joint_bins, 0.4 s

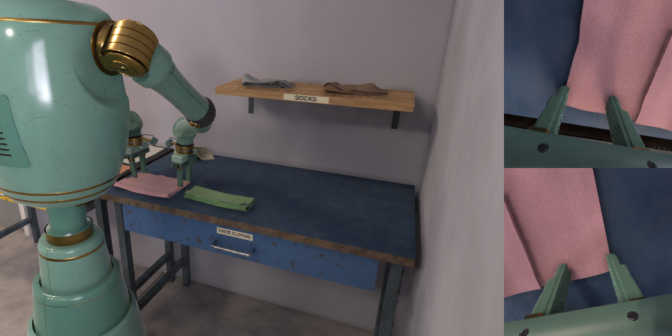R joints 54 12 -83 55 83 -77 -20, 480 -88 798, 0 7 -100, 100 -3 0, 47. L joints 60 16 -95 56 92 -69 -28, 486 128 796, 0 -7 -100, -100 3 0, 47. Torso joints 440. Base. Camera -701 -826 1390, 87 34 -36, 37 -93 2

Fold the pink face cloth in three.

127 125 128 121 127 131 124 109 127 127 128 125 128 129 126 109 128 128 128 128
